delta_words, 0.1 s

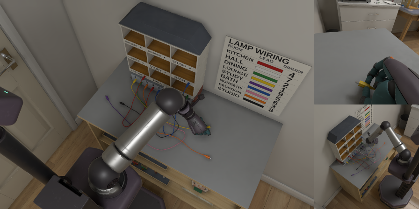R 196 1304 648, 47 87 17, 35 0 -93, 0, tips 17 36 105, 19 57 107, 7 43 68, -10 40 60, -21 40 55. Base. Camera 1327, -4 85 52, 100 5 0

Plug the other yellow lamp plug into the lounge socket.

R up 4t501508497i501491496m500500498r500501497l500501498
